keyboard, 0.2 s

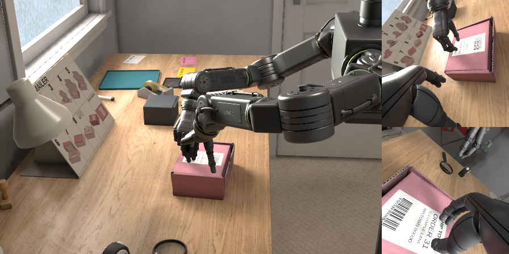R -17 745 1423, 0 100 0, -34 0 -94, 31, tips 12 18 105, 20 61 105, 6 61 105, -8 34 55, -18 33 50. L 13 674 1212, 6 99 -9, 55 -10 -83, 81, tips 13 11 103, 20 -89 104, 5 -89 105, -8 -34 55, -18 -33 50. Base. Camera 1590, -1 43 90, 100 2 0

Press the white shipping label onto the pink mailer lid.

R> f10
